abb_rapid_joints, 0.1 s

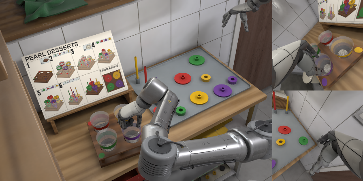R joints 74 68 -41 86 -97 80 -167, 675 -272 246, 0 0 -100, 94 34 0, 104, tips 9 -10 133, 25 112 135, 6 113 135, -11 113 131. L joints 84 99 -87 132 65 -92 118, 524 495 137, 0 1 -100, -42 -91 -1, 27, tips 13 -20 134, 16 -79 136, 7 -47 79, -10 -43 71. Torso joints 576. Base. Camera -228 864 1112, 64 -36 -68, -55 -83 -8
T_ROB_R: MoveAbsJ [73.7,68.2,-40.9,85.8,-96.8,79.9,-167.1], vmax, fine, tool0;
T_ROB_R: g_MoveTo 103.7;
T_ROB_R: Set_thumb [8.8,-10.0,133.1];
T_ROB_R: Set_index [24.9,112.2,134.9];
T_ROB_R: Set_middle [6.5,112.7,135.3];
T_ROB_R: Set_ring [-11.3,113.1,131.3];
T_ROB_L: MoveAbsJ [84.1,98.9,-86.9,132.1,65.0,-92.2,117.9], vmax, fine, tool0;
T_ROB_L: g_MoveTo 26.8;
T_ROB_L: Set_thumb [13.5,-19.6,134.4];
T_ROB_L: Set_index [16.3,-78.8,135.9];
T_ROB_L: Set_middle [7.1,-46.6,79.3];
T_ROB_L: Set_ring [-10.4,-43.3,70.9];
Set_torso [575.9];
Set_base [0.0,0.0,0.0];

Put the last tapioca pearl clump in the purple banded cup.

T_ROB_R: Set_ring [-11.4,113.0,131.4];
T_ROB_L: MoveAbsJ [86.2,99.5,-84.9,131.5,67.9,-94.3,115.6], vmax, fine, tool0;
T_ROB_L: g_MoveTo 23.6;
T_ROB_L: Set_thumb [13.8,-21.8,134.4];
T_ROB_L: Set_index [16.2,-77.3,134.9];
T_ROB_L: Set_middle [7.1,-46.7,79.9];
T_ROB_L: Set_ring [-10.5,-43.4,71.4];
Set_base [0.0,0.1,0.0];
